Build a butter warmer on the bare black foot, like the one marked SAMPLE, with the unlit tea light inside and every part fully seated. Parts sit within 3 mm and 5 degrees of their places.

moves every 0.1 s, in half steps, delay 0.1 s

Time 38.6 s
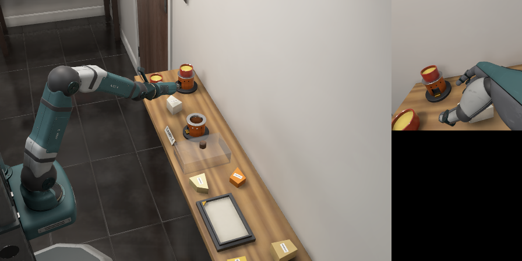C542 R478777634496557582600501505049t515503625i515591626m506544574e405700530

R451504588504486501500
R461504569504490501500i500501500
R472502546504492499500
R484500525
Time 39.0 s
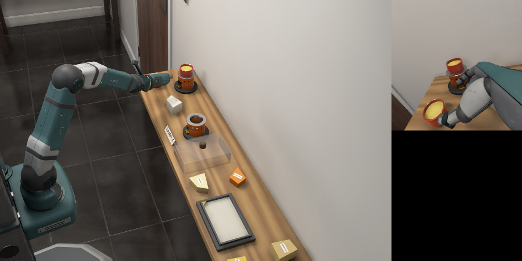C542 R470778650488555583599500514053t515500624i515593625m506544574e405705538

R492500513
hold
hold
R500498500500500500500
hold
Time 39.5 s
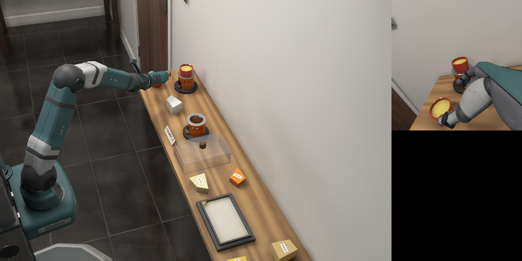C542 R468778653487555583599500515053t515500624i515593625m506544574e405706540

hold
Rt500498500i501502500m500500504
Rt500495500i503505500m499504521
Rt500491499i504507500m498526543
Rt500491499i505507500m498552546
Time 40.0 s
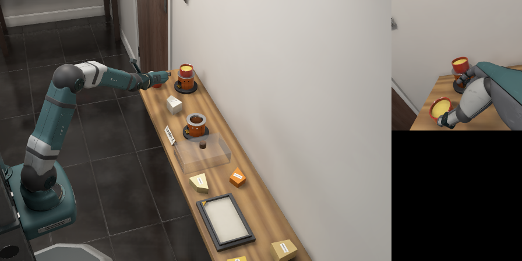C542 R468778653487555583599500515056t515498624i516595625m506543580e405706540

Rt500493499m499553530
Rt500495499i502504499m500536509
Ri501503499m500518500
Rm500510499
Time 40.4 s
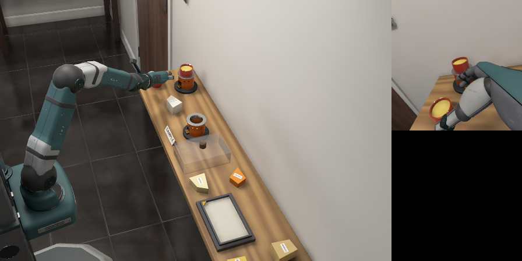C542 R468778653487555583599500515096t515489623i521603625m504597626e405706540

Rm500506500
Ri500501500
hold
hold
R496514512500498500500t500510501i500490501m500492500
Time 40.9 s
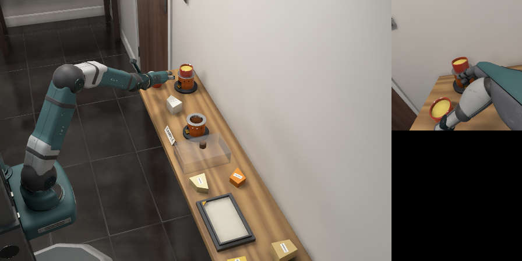C542 R468778653487555583599500515096t515488623i521606624m504606625e405706540

R493528528i500488501m500488500
R493536534500496500500t500509501i500493501m500489500
R493534534500496500500t500505501i500496500m500495500
R494530530t500505501m500500501
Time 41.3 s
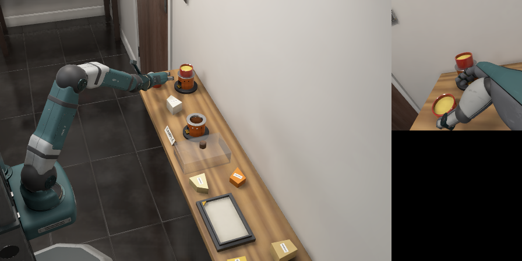C542 R467782657486555582599500517084t515497624i521595625m504596625e407709544

R494528525500498500500t500508501i500494500m500499500
R495524521500498500500t500502500i500501500
R496520518500498500500t500505500i500498500m500496499
R498512513t500501500i500498500m500495500
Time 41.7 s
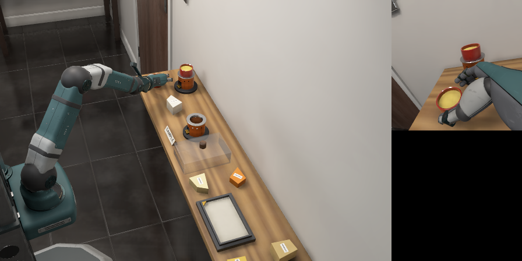C542 R466788663484555582598500519075t515504625i521592626m504594625e408714550

R498506507t500501500i500498500m500499500
Rt500506500i500494500m500498500
Rt500500499i500499500
Rt500504500i500497500m500497500
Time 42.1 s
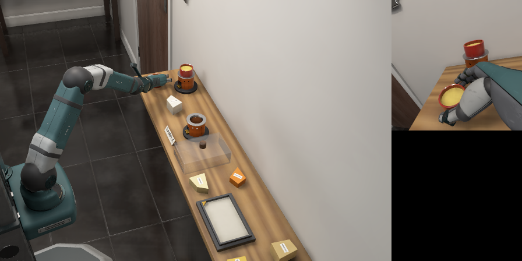C542 R465790665483555582598500520068t515507625i521588626m504591625e409715551

Rt500506500i500492500m500490500
Rt500504500i500490500m500488500
Rt500503500i500496500m500494500
Rt500498500
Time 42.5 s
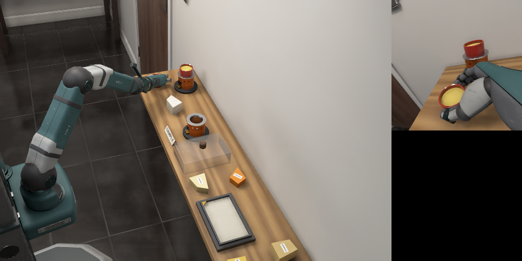C542 R465790665483555582598500520057t515511625i521582626m504583625e409715551

Rt500504500i500498500
Rt500510499i500494499m500498499
Rt501514499i500491499m500496499
hold
Rt501513499i500490499m500494500
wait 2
R505480490m500495499
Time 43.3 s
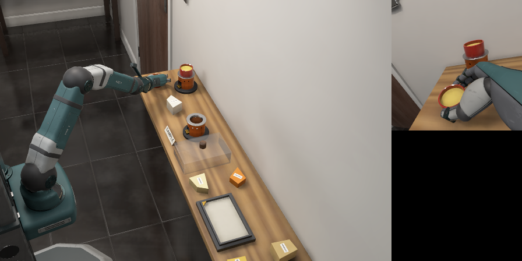C542 R465790665483555582598500520053t515512625i521580625m504580625e409715551

R511460479500504500500
R524446453502508499500
R537446431500510500500
R545450418500514500500
